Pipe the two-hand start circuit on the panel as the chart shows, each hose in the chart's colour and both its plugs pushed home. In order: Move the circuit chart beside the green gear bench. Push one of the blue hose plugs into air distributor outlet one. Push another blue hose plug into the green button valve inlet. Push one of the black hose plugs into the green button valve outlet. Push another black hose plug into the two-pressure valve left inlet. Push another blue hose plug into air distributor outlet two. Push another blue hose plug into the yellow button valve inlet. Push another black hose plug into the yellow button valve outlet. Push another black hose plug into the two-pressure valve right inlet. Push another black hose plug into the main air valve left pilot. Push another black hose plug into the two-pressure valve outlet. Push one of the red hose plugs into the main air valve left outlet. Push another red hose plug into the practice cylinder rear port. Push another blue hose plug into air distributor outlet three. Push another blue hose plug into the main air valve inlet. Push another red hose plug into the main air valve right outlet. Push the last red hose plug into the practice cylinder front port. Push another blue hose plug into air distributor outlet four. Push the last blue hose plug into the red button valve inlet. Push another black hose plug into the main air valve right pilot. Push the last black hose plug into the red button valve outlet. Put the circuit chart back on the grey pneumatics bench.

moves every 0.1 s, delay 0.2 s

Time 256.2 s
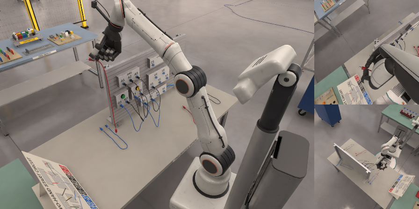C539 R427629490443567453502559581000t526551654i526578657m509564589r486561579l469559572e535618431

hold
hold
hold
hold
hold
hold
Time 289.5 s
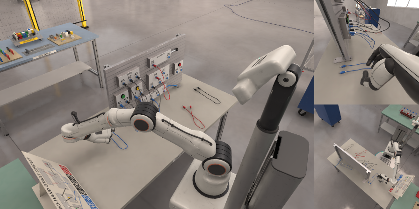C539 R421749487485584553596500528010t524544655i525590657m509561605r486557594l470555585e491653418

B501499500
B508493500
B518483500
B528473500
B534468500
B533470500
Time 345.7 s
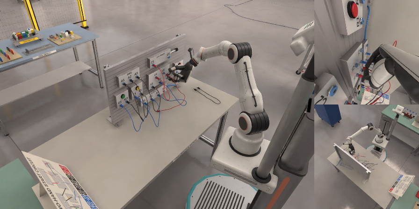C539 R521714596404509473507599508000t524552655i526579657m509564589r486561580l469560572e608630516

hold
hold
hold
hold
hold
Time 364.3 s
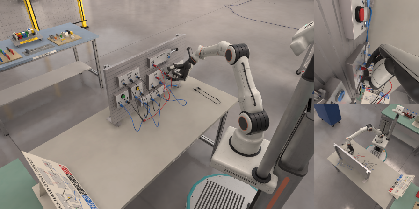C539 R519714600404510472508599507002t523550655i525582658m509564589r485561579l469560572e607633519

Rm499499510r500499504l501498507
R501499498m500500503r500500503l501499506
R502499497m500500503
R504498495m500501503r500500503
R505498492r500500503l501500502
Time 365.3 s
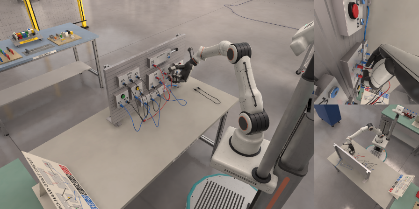C539 R521714596404510473508599507004t524548655i525586657m509562605r486558592l470556585e608630516

hold
R500499498
Rt500502500i500497500
Rt500505500i500494500
hold
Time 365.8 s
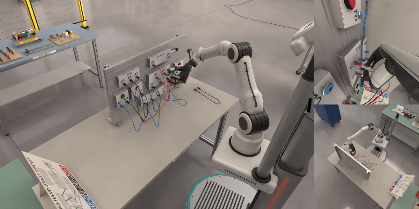C539 R519714593404510472508599507004t524548655i525586657m509562605r486557594l470556585e607628514

Rt500504499i501494499
Rt500503499i501494499
Rt500503500i501494500
Rt500503500i500495500
Rt500503500i500495499
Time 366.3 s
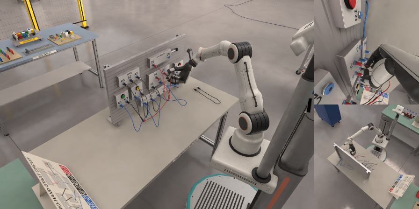C539 R519714593404510472508599507000t524554654i526577657m509562605r486557594l470556585e607628514

Rt500504500i501495499
Rt500504500
Rt500505500
Rt500506499i500496498
Rt500506499
Rt501503497l500500499
Rt501506496i501493495m500500498r500501497l500500497
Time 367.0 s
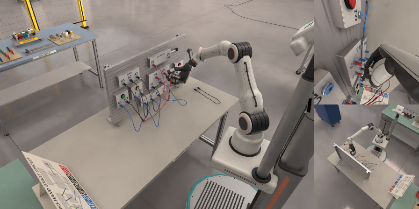C539 R519714593404510472508599507000t524558656i526575658m509562605r486557594l470556585e607628514

Rt502509495i502490494m500499495r500500496l501500496
Rt502511494i502489493r500500496l501501496
Rt502511495m500500495r500500496l501501496
Rm500500495r500500496l501501496
R502499499r500501496
R504501500m500500496r500501496l500501497
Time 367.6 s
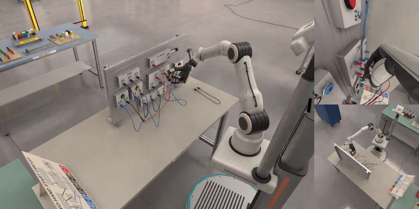C539 R519714593404510472508599507000t524558655i526574657m509562598r486557588l470557579e607628514

R508504502m500500496r500501496l500501497
R512507504m500500496r500501496l500501497
R517509506m500500496r499501496l500501497
R521512507m500501497r499501497
R525514508r499502498l500501498
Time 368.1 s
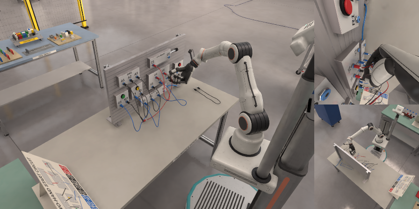C539 R524717595404510472508599507000t524558655i527573657m510562592r486558582l470558574e609630516

R526515509m500502498
R527514509r500502499
R527513508
R528513508
R528513508
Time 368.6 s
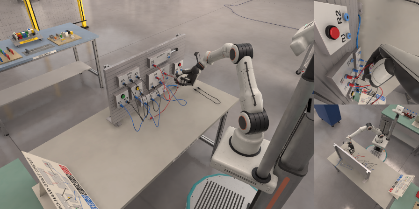C539 R537725599404510472508599507000t524558655i527573657m510564589r486560579l469559572e613634522

R528513507
R530514508
R530514508
R530514508
R528512508
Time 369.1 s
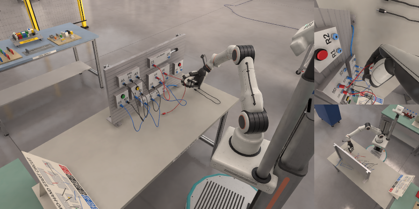C539 R551732604405510472508599507000t524558656i526573658m510564589r486561579l469559572e619638527

R529513507500501500500
R528512507
R523510506
R515506504
R510504502
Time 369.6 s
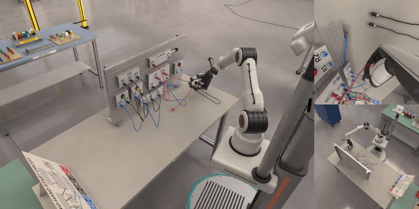C539 R564739608404510473508599507000t524558655i527573657m510564589r486561579l469559572e624642530

R508502501
R506502500
R504501500
hold
hold
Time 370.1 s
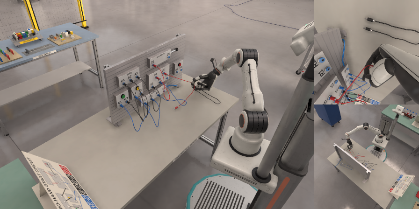C539 R569741609404510473508599507000t524558655i527573657m510564589r486561579l469559572e627645532

hold
hold
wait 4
R500497501
R500494505
R501491509
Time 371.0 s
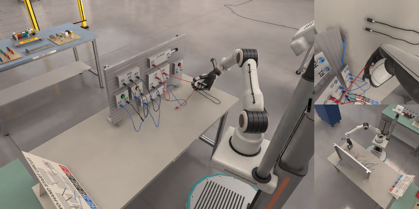C539 R569741609404510473508599507000t524558655i527573657m510564589r486561579l469559572e627645532

R501487512
R501486514
R500486514
R500489511
R500491507
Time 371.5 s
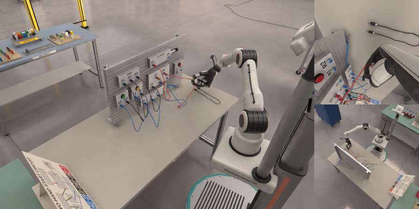C539 R569736615404510473508599507000t524558655i527573657m510564589r486561579l469559572e627647534

R500493505
R501496503
R501498501
hold
hold
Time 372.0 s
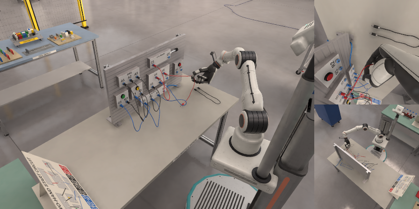C539 R569732619404510473508599507000t524558655i527573657m510564589r486561579l469559572e627650535

R498499499t502508495i502493495m500500501r500500501l500500501
R496499498t501497499i500504498m500500503r500500504l501500504
R494499498501500499500t501485501i498517500m499498509r500497512l501497509
R494499498502500498500t500481500i497517499m499496513r500498508l501497507
R495499498504500497500i497519500m500499507
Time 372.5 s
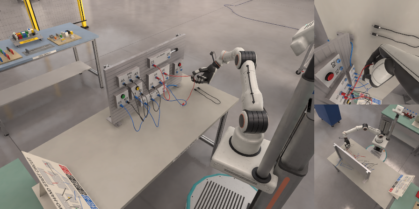C539 R568732619404510473508599507000t524558655i527574657m510564590r486560581l469559573e626650535

R497501498505500496500i498513499m500500503r500500503l500500502
R499502498506500495500i499509500m500500503l500500502
R500504499507500494500i499504500m500500505r500500503l500500502
R501505499508500492500i500497500r500499502l500500502
R503506498509500491500i500495500m500501502r500499502l501500502
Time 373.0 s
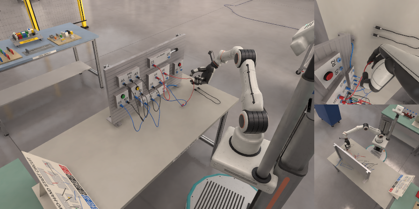C539 R566734619405519474515598515020t524539655i523600656m509561602r486558592l469556582e624644532

R506505499510501491500
R510505500509501491500i500497500l501499501
R514503501509500491500
R517501501508500491500
R519500501507501492500
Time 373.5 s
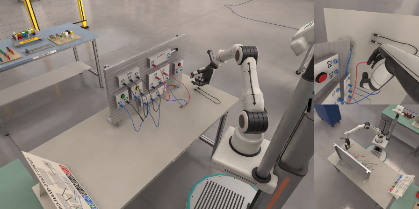C539 R570738620410537478529590531018t524539655i524595656m509562605r486557594l470556584e623637526

R517499501506501494500
R510498501504500497500
R503499499
hold
hold
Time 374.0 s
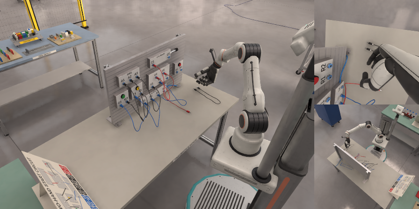C539 R578739621414548483538583540018t524539655i524594656m509562605r486557594l470555584e624633522

hold
hold
hold
hold
hold
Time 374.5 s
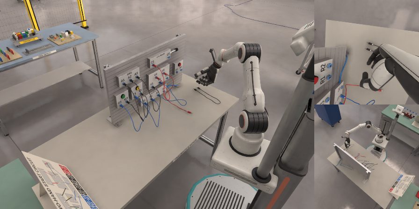C539 R578739621414548483538583540018t524539655i524594656m509562605r486557594l470555584e624633522

hold
hold
hold
hold
hold
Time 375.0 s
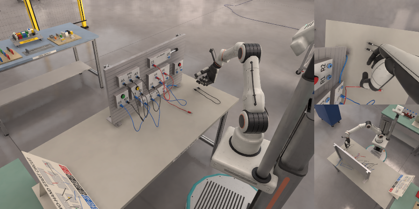C539 R578739621414548483538583540018t524539655i524594656m509562605r486557594l470555584e624633522

hold
hold
hold
R498503493505495500500t500504500i500496500
R497508485509489501500
